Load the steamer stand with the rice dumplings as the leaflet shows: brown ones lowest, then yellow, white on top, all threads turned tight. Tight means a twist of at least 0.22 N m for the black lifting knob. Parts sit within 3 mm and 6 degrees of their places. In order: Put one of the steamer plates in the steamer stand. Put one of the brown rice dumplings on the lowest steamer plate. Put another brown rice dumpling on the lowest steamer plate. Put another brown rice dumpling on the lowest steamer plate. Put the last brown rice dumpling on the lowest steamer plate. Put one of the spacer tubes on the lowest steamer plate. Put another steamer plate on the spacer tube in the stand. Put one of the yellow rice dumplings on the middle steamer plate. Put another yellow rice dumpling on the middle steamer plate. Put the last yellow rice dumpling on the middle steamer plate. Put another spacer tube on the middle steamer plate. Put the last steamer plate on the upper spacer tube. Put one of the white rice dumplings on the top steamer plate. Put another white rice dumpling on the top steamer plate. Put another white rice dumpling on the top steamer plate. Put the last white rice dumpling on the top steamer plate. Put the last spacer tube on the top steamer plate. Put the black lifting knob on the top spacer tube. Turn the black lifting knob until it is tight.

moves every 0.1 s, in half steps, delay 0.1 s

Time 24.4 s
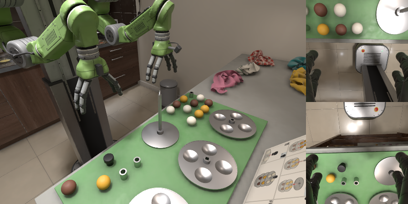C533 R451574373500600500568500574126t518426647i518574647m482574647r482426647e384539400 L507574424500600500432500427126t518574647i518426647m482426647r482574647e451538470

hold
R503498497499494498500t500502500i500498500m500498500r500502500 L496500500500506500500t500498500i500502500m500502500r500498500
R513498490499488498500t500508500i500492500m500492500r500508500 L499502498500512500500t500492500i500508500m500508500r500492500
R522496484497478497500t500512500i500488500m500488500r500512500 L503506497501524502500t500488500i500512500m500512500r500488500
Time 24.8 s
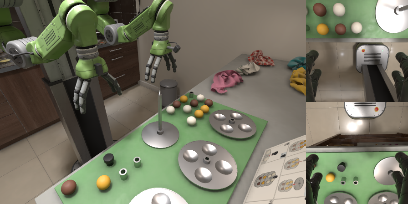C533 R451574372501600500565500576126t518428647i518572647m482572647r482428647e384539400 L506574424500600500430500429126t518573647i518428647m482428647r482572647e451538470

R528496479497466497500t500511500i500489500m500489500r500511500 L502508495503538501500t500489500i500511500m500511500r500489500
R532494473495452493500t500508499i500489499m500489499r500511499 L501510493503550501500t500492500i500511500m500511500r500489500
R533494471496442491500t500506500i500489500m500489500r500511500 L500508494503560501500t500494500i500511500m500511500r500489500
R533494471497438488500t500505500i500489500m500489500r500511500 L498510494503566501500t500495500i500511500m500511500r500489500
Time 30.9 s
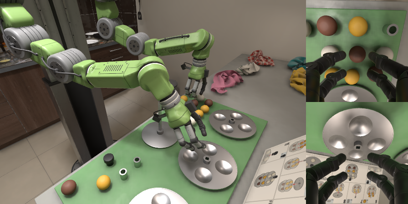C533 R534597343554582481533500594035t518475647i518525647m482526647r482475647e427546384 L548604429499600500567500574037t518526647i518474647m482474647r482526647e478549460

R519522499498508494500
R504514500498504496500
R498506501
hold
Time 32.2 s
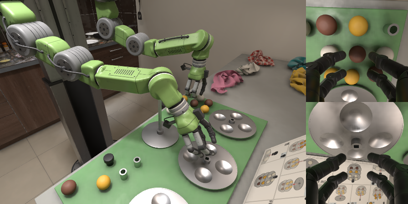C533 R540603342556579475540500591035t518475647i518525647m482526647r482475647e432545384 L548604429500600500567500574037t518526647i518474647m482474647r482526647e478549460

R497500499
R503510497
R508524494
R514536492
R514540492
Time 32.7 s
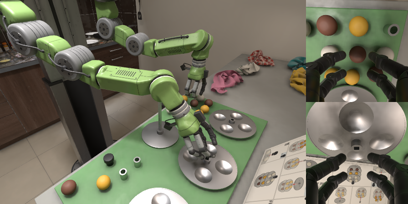C533 R541606341556579475540500592035t518475647i518525647m482526647r482475647e434544383 L548604429500600500567500574037t518526647i518474647m482474647r482526647e478549460

R512534493
R507524497t500503500i500497500m500497500r500503500
R502510499t500509500i500492500m500492500r500508500
R496502502t500512500i500488500m500488500r500512500
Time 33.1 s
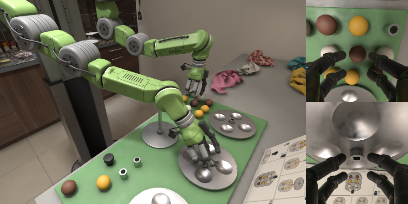C533 R544613340556579475540500591034t518475647i518525647m482525647r482475647e439539381 L548604428500600500567500574037t518526647i518474647m482474647r482526647e478549460

R494500500t500504498i500494498m500494498r500506498
Rt500507497i500489496m500489496r500511496
Rt500511495i500484493m500485493r500515493
Rt500508497i500489496m500491497r500509497
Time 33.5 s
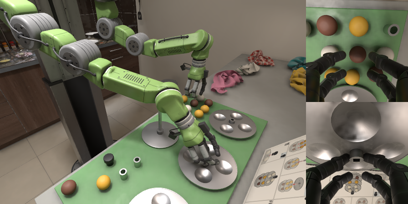C533 R544614340556579475540500591018t518483646i518517646m482514645r482486645e440539381 L548604429500600500567500574037t518526647i518474647m482474647r482526647e478549460

Rt500504499i500495499m500502501r500498501
hold
hold
Ri500495498
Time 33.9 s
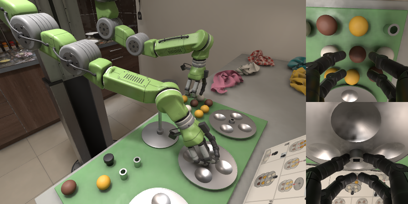C533 R544614340556579475540500591017t518483646i518516646m482509643r482491643e440539381 L548604429500600500567500574037t518526647i518474647m482474647r482526647e478549460

R496492500t500506498i500493498m500498500r500502500
R496482500
R497466499i500492498
R498450501
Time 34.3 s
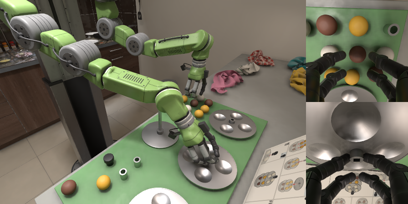C533 R544613340556579475540500591017t518483646i518517646m482509644r482491644e439540381 L548604428500600500567500574037t518526647i518474647m482474647r482526647e478549460

R496434502t500507498i500490497m500498499r500502499 L496496500
R496418502t500508498i500488496m500496499r500504499
R496404500500498500500t500510497i500486495m500495498r500505498
R494392502500492500500t500511496i500484494m500494498r500506498
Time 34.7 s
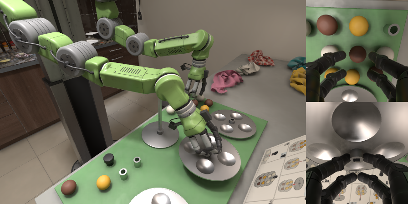C533 R544600340556579475540500591016t518484646i518516646m482507643r482493643e436540382 L548604428500600500567500574037t518526647i518474647m482474647r482526647e478549460

R489388505500478500500t500512495i500482493m500493497r500507497
R483388511500462500500t500514495i500481492m500491496r500509496
R470394521501452502500
R458402535501444502500
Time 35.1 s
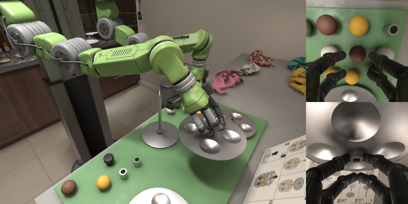C533 R543578342560579483526501596015t518484647i518516646m482506643r482494643e433537381 L548604428500600500567500574037t518526647i518474647m482474647r482526647e478549460

R446420547502440499500t500513494
R437438557502436499500
R428452567501434502500
R424462571501432502500
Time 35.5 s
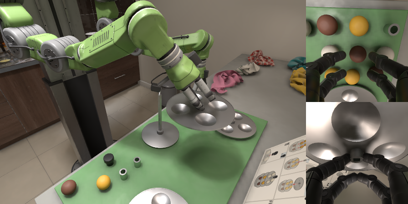C533 R532561352561579509485501599015t518484647i518516646m482506643r482494643e427535379 L548604428500600500567500574037t518526647i518474647m482474647r482526647e478549460

R423474574503434501500
R424484573503440501500
R431494568501450502500
R439500561501458502500
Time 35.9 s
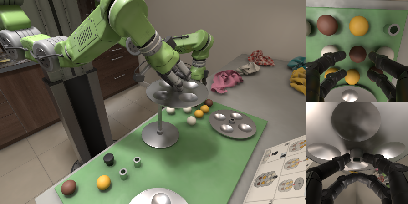C533 R517556368551579534444501583015t518484646i518516646m482506643r482494643e421535380 L548604428500600500567500574037t518526647i518474647m482474647r482526647e478549460

R451504549503470501500
R462506538503478501500
R475508523501486502500
R486510513
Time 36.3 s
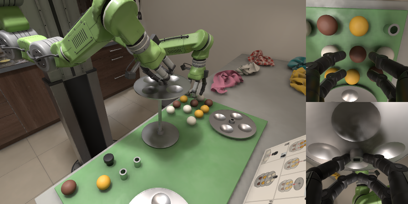C533 R506557379542579545427501568015t518484646i518516646m482506643r482494643e416537383 L548604428500600500567500574037t518526647i518474647m482474647r482526647e478549460

hold
R496502502503498501500
R496498502
hold
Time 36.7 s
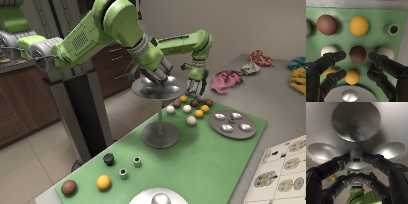C533 R505558380540579547424500565015t518484646i518516646m482506643r482494643e415537384 L548604428500600500567500574037t518526647i518474647m482474647r482526647e478549460

hold
hold
R497500499
R497504499500502500500
R497510499
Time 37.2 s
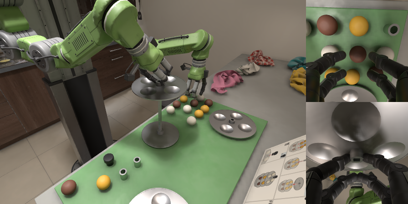C533 R505558380540579547424499565015t518484646i518516646m482506643r482494643e416537384 L548604428500600500567500574037t518526647i518474647m482474647r482526647e478549460

R496512500
R496516500
R496520500497500499500
R496524500
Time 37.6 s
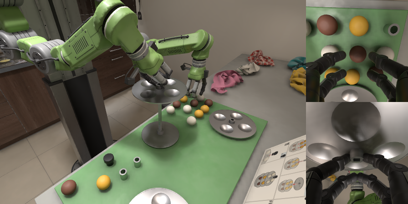C533 R505562380540579547425499566015t518484646i518516646m482506643r482494643e415539384 L548604428500600500567500574037t518526647i518474647m482474647r482526647e478549460

R496526502
R496536502
R498546501
R497568499
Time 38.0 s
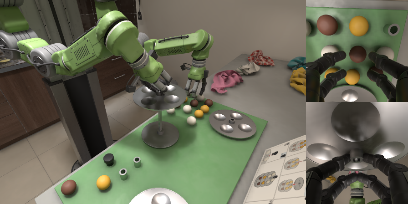C533 R505569380540579546425500566015t518484646i518516646m482506643r482494643e414542385 L548604428500600500567500574037t518526647i518474647m482474647r482526647e478549460

R496586500
R496596500
R496598500
R496598500
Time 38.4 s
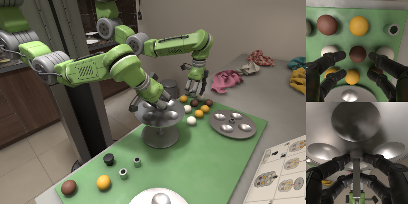C533 R505587380540579546424500566015t518484646i518516646m482506643r482494643e412549386 L548604428500600500567500574037t518526647i518474647m482474647r482526647e478549460

R496592500
R496564500
R496534500
R496520500
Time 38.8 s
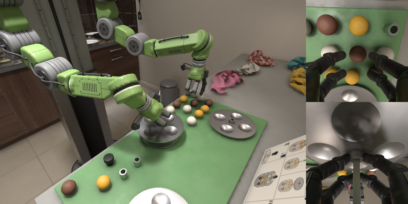C533 R505604380540579546425500566015t518484646i518516646m482506643r482494643e410554386 L548604428500600500567500574037t518526647i518474647m482474647r482526647e478549460

R496518500
hold
R497504499
hold
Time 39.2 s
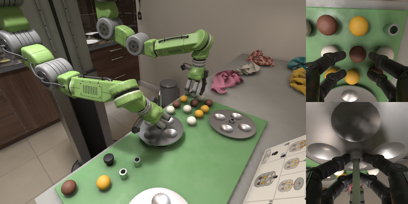C533 R505607380541579546425500566015t518484646i518515646m482506643r482494643e410555386 L548604428500600500567500574037t518526647i518474647m482474647r482526647e478549460

hold
Rt500510496i500485494m500494497r500506497 L498512501
R496500500t500503499i500495498m500498499r500502499 L499530503
Rt500499500i500501500m500501500r500499500 L499544503
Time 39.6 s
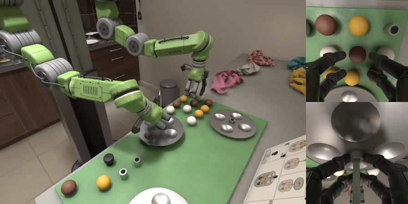C533 R505607380541579546425500566016t518484646i518516646m482506643r482494643e410555386 L548606429500600500567500574037t518526647i518474647m482474647r482526647e478549460

Rt500499500i500501500m500501500r500499500 L499546503
Rt500499500i500502500m500502500r500498500 L498538501
R498500501t500498500i500502500m500502500r500498500 L497526499t500497500i500503500m500503500r500497500
Rt500494500i500506500m500508501r500492501 L496514500t500491500i500509500m500509500r500491500
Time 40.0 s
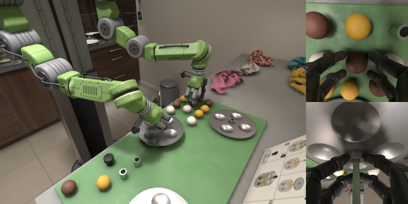C533 R505607380541579546425500566020t518482647i518517646m482508643r482492643e410555386 L549615429500600500567500574036t518526647i518474647m482474647r482526647e478552461

Rt500490499i500510500m500514502r500486502 L496506500t500493500i500506500m500506500r500494500
R494494496t500490500i500511501m500514503r500486503 Lt500495498i500507498m500507498r500493498
R490484491t500494500i500510501m500510502r500490502 Lt500497499i500506498m500506498r500494498
R482468484t500501500i500504500 Lt500495499i500508498m500508498r500492498
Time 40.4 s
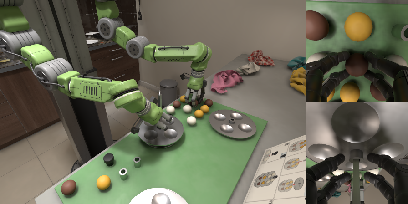C533 R504607379541579546425500566039t518472646i518527646m482521646r482479646e410555386 L548617429500600500567500574023t518519646i518480646m482480646r482520646e478553461

R475456476t500503500i500498500m500503501r500497501 L498498501t500495499i500506499m500506499r500494499
R466442465500500500500
R457436455497500503500t500501500i500498500m500502500r500498500
R444442445492502508500i500499500 L498492501t500497499m500504499r500497499
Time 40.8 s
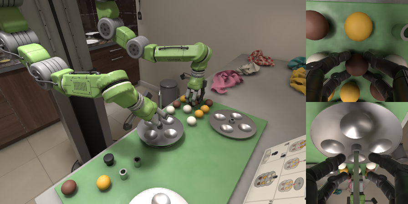C533 R498597373541579545425501566037t518474646i518527647m482525647r482475647e407554385 L548617429500600500567500574019t519517646i518482646m482482646r482517646e478553461

R432456437489504511500 L498482501t500498499i500503499m500503499
R423474435487504514500 L497464499
R418490435484504518500 L495452498500502500500
R416502435482504519500 L486450487500512500500
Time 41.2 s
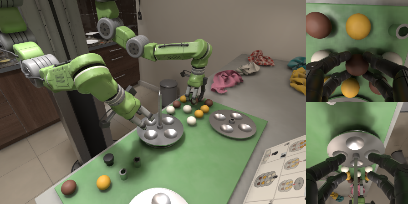C533 R484589360536586537427501569036t518474646i518527647m482526646r482474646e403551384 L548612429500600500567500574018t519517646i518483646m482483646r482517646e478552461

R416510434480506519500 L473454472500522500500
R416516435481506521500 L457464455500538500500i500503499m500503499r500497499
R417520437481506521500 L447470442500552500500i500504499m500504499r500496499
R419520436481506521500 L440480436501560502500t500498500
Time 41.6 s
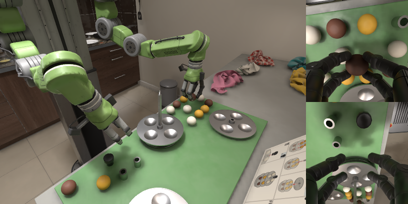C533 R467592346525594524430500572036t518474646i518526647m482526646r482474646e398550384 L542603422501600500581499559018t519517646i518483646m482483646r482517646e475550459

R416520435479506522500 L440484434501562502500e483506479
R416520435481506521500 L440488436501564502500
R419520436483506520500 L441492438499564503500
R421522440484504520500 L440494436498564501500t499497499
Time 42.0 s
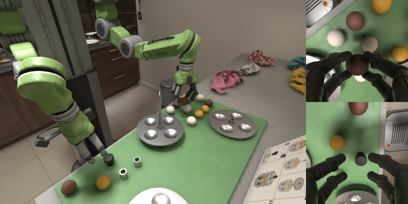C533 R450596332512599510434500575036t518474646i518526647m482526646r482474646e394552384 L530600408500600501599500516017t519517646i518484646m482484646r482516646e470551456

R427522444485504517500 L440498434498562501500
R437522453488504512500 L441502438500556500500
R450520465492502508500 L447508442500546500500
R469520478496500506500 L460516456498530501500t500499499i500502499m500502499r500498499
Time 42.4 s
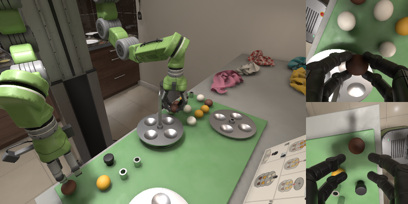C533 R435601321502600502436500577036t518474646i518526647m482526646r482474646e391555383 L517601394501600501596499473016t518516646i518484646m482484646r482516646e467551451

R488516492497500503500 L470524471499518503500m500501499r500499499
R497510499 L483524485m500502499r500498499
L492516492m500501500r500499500
L496508500i500501500
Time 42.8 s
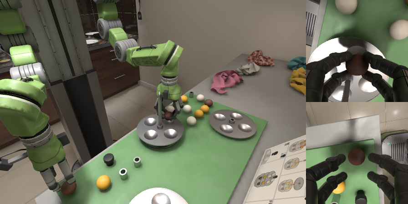C533 R432605319500600500436500576036t518474646i518526647m482526646r482474646e391557382 L512605388500600501593501462017t518517646i518484646m482484645r482516645e465553448

hold
hold
hold
hold
R499498503
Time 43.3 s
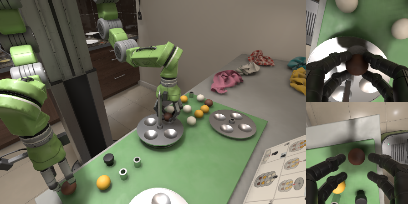C533 R432604319500600500436500577036t518474646i518526647m482526646r482474646e391557382 L512606388500600500593500463017t518517646i518483646m482483646r482517646e465553448

L502500504
hold
hold
hold
R501514502 L499508503
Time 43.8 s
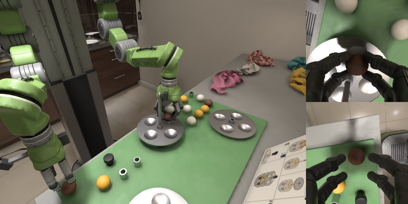C533 R432604319500600500436500577036t518474646i518526647m482526646r482474646e391557382 L512606388500600500593501463017t518517646i518483646m482483646r482517646e465553449

R501530502 L499516503
R501542502 L499518503
R499546503 L499512503t500499500
R499540503 L498506501i500501500m500501500r500499500
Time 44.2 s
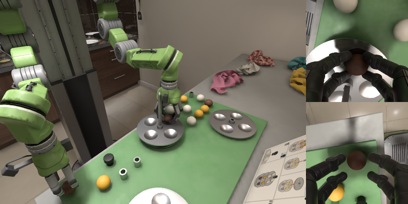C533 R433611319500600501436499577036t518474646i518526647m482526646r482474646e391559383 L512609388499600500593501463017t518517646i518483646m482483646r482517646e465554449

R498528501t500502500i500497500m500498500r500502500 L499502503t500501500i500499500m500499500r500501500
R499514503t500508500i500492500m500492500r500508500 L499500503t500502500i500498500m500498500r500502500
R499506503t500511500i500488500m500489500r500511500 L499500503t500502500i500497500m500497500r500503500
Rt500501499i500497499m500497499r500503499 Lt500503500i500497500m500497500r500503500
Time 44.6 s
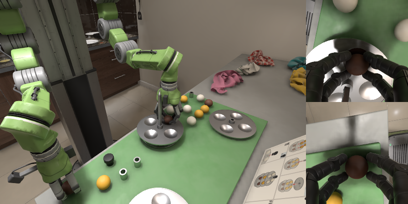C533 R433617319500600500436500577027t518479646i518522647m482522646r482478646e390561383 L512610388500600500593500463020t519518646i518482646m482482646r482518646e465555449

Rt500503499i500493498m500494498r500506498 Lt500506500i500494500m500494500r500507500
Rm500494498 Lt500509500i500493500m500493500r500508500
Rt500504499r500506498 Lt500506500
L499490503t500502501r500503501
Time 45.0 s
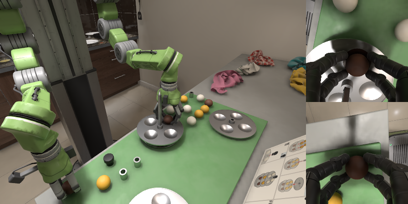C533 R433617319500600500436500577021t518481646i518518646m482519646r482481646e390561383 L512610388500600500593501463034t519526646i518476646m482476646r482525646e465555449

Rr500506499 L502478504
R499490503 L503464507
R499480503 L509456511500494500500
R499464503 L527460523500484500500
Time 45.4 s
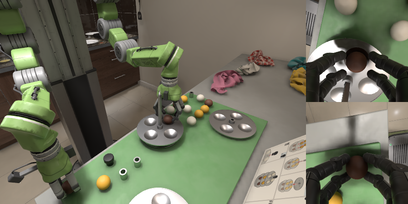C533 R433616319500600500436500577020t518481646i518518646m482518646r482481646e390561383 L513605389500600500593500463036t519526647i518474646m482474646r482527647e465553449

R502452506 L546470537500472500500
R517450515 L565482551500458500500
R534456529 L579488560500444500500
R554466547 L583496563500436500500
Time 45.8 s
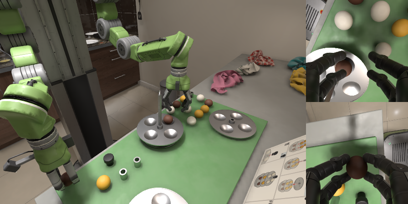C533 R435607321500600500436500577020t518482646i518517646m482518646r482482646e391558383 L524599397500600500599500487036t519526647i518474646m482474646r482527647e469550450

R570474557500502500500 L580500562500434500500
R577482565 L577502559499432498500
R581486568 L574502558501432497500
R583490569502502499500 L575502560502432499500
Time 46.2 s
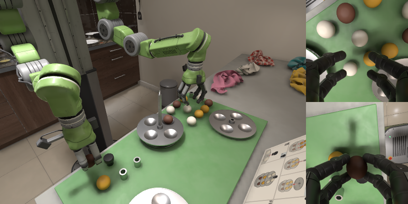C533 R450602333500600499436500577019t518482646i518517646m482518646r482482646e395555385 L541600409499600500594501535036t519526647i518474646m482474646r482527647e477547453

R584492571 L579502560502434499500
R583492569502502499500 L579504560499438498500
R583492569 L574506558499446498500
R583494569 L562508550501458497500
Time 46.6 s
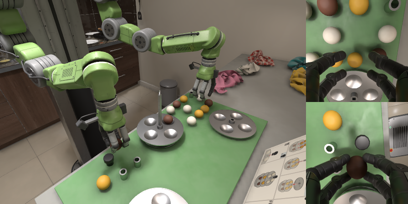C533 R468600347499600500437500578019t518482646i518517646m482518646r482482646e402552387 L558601422499600500567501574036t519526647i518474646m482474646r482527647e487543455

R581496568501502497500 L549510538501472497500
R577500565 L526512521501486497500
R569506562 L508512508
R553516549 L498508501
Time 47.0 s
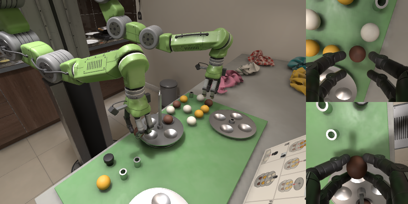C533 R486600361499600500438500579019t518482646i518517646m482518646r482482646e413548389 L567604429499600500553500585036t519526647i518474646m482474646r482527647e495540456

R536524535 L496500500499500498500
R519524518
R508518508
R499510503
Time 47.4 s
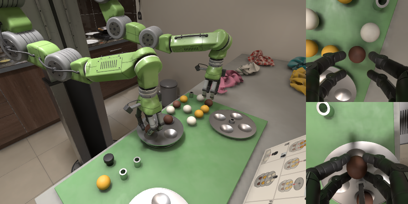C533 R493605368499600500438499579019t518482646i518517646m482518646r482482646e419548390 L567605429500600500553500585036t519526647i518474646m482474646r482527647e495541457

R498502501
hold
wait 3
R495498498r500504498 L495498498
hold
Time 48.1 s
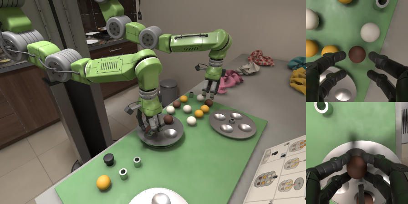C533 R494606368500600500438500579019t518482646i518517646m482518646r482482646e419548391 L567605429500600500553500585036t519526647i518474646m482474646r482527647e495541457

hold
hold
R498508501 L498510501
R500516500 L499526503
R500516500 L499542503
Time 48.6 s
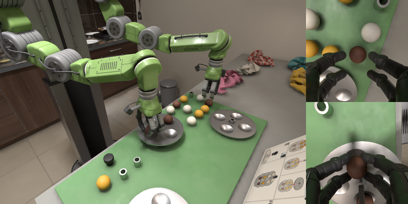C533 R493607368500600500438500579019t518482646i518517646m482518646r482483645e419549390 L567605428500600500553500585036t519526647i518474646m482474646r482527647e495541456

R499512498i500497499m500497499r500503499 L498546501
R496508500t500501500i500499500m500499500r500501500 L498538501
R496502500t500499500i500501500m500501500r500499500 L496526502t500497500i500502501m500502501r500497500
R496500502t500498500m500502500r500499500 L496514500t500491500i500507501m500507501r500491500
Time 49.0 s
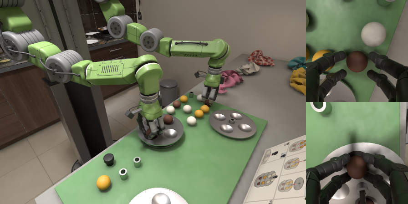C533 R494610368500600500438500579019t518482646i518517646m482518646r482483646e419549390 L567615429499600500553500585036t519526647i518474646m482474646r482527647e495544456

Rt500498500i500502500m500502500r500498500 L496504500t500489500i500511500m500511500r500488500
Rt500497500i500503500m500503500r500497500 Lt500497499i500504499m500505499r500495499
Rt500495500i500507500m500506500r500494500 Lt500496498i500507497m500508497r500493497
Lt500496498
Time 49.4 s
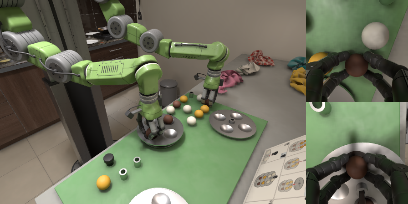C533 R494610368500600500438500579024t518479646i518519646m482520646r482480646e419550390 L567617429500600500553500585022t519518647i518480647m482480647r482519647e495544456

R497498499t500497501r500495501 Li500505499m500506498r500494498
R496490500t500498501i500503501m500502501
R495480498
R493464494501502497500i500501500m500501500 L496490500
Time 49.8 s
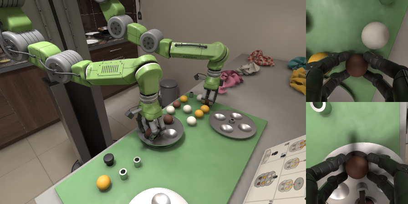C533 R494610368500600500438500579035t518474647i518525646m482525646r482475646e419549390 L567617429500600500553500585020t519517646i518482646m482481646r482518646e495545456

R491454489503502497500t500501500m500499500r500501500 L496478500
R483456475510504487500i500499500e500488494 L496460500e499498498
R474466454519504477500 L491448499
R462482436526508465500 L474448494
